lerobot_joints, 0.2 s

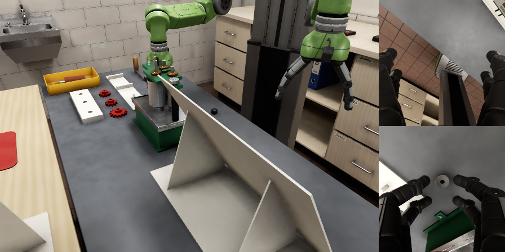R joints 4 -42 81 53 143 112 21, 405 -222 904, -1 0 -100, -47 88 0, 33, tips 19 -24 147, 18 25 147, -18 25 147, -18 -25 147. L joints 20 -19 79 56 109 161 -163, 455 337 1059, 0 0 -100, 32 -95 0, 126, tips 18 74 147, 18 -74 147, -18 -74 147, -18 74 147. Torso joints 828. Base. Camera 1094 508 1345, -65 -56 -52, -65 76 -1
{"right_j1.pos": 4.3, "right_j2.pos": -42.4, "right_j3.pos": 81.4, "right_j4.pos": 52.8, "right_j5.pos": 143.2, "right_j6.pos": 112.3, "right_j7.pos": 20.7, "right_grip.pos": 26, "right_thumb_x.pos": 18.6, "right_thumb_y.pos": -24.5, "right_thumb_z.pos": 147.0, "right_index_x.pos": 18.4, "right_index_y.pos": 24.7, "right_index_z.pos": 146.9, "right_middle_x.pos": -18.4, "right_middle_y.pos": 25.0, "right_middle_z.pos": 146.7, "right_ring_x.pos": -18.4, "right_ring_y.pos": -24.8, "right_ring_z.pos": 146.9, "left_j1.pos": 20.4, "left_j2.pos": -18.5, "left_j3.pos": 79.2, "left_j4.pos": 56.4, "left_j5.pos": 108.9, "left_j6.pos": 160.6, "left_j7.pos": -162.9, "left_grip.pos": 100, "left_thumb_x.pos": 18.4, "left_thumb_y.pos": 74.0, "left_thumb_z.pos": 146.6, "left_index_x.pos": 18.4, "left_index_y.pos": -74.1, "left_index_z.pos": 146.5, "left_middle_x.pos": -18.4, "left_middle_y.pos": -74.1, "left_middle_z.pos": 146.5, "left_ring_x.pos": -18.4, "left_ring_y.pos": 74.1, "left_ring_z.pos": 146.5, "t1.pos": 828.5, "forward.pos": 0.0, "left.pos": 0.0, "turn_left.pos": 0.0}

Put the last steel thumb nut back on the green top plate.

{"right_j1.pos": 4.2, "right_j2.pos": -43.0, "right_j3.pos": 81.1, "right_j4.pos": 53.2, "right_j5.pos": 143.6, "right_j6.pos": 111.6, "right_j7.pos": 20.0, "right_grip.pos": 26, "right_thumb_x.pos": 18.6, "right_thumb_y.pos": -24.5, "right_thumb_z.pos": 147.0, "right_index_x.pos": 18.4, "right_index_y.pos": 24.8, "right_index_z.pos": 146.9, "right_middle_x.pos": -18.4, "right_middle_y.pos": 25.2, "right_middle_z.pos": 146.7, "right_ring_x.pos": -18.4, "right_ring_y.pos": -24.8, "right_ring_z.pos": 146.8, "left_j1.pos": 20.4, "left_j2.pos": -18.5, "left_j3.pos": 79.2, "left_j4.pos": 56.5, "left_j5.pos": 108.9, "left_j6.pos": 160.6, "left_j7.pos": -162.9, "left_grip.pos": 100, "left_thumb_x.pos": 18.4, "left_thumb_y.pos": 74.0, "left_thumb_z.pos": 146.6, "left_index_x.pos": 18.4, "left_index_y.pos": -74.1, "left_index_z.pos": 146.5, "left_middle_x.pos": -18.4, "left_middle_y.pos": -74.1, "left_middle_z.pos": 146.5, "left_ring_x.pos": -18.4, "left_ring_y.pos": 74.1, "left_ring_z.pos": 146.5, "t1.pos": 828.5, "forward.pos": 0.0, "left.pos": 0.0, "turn_left.pos": 0.0}
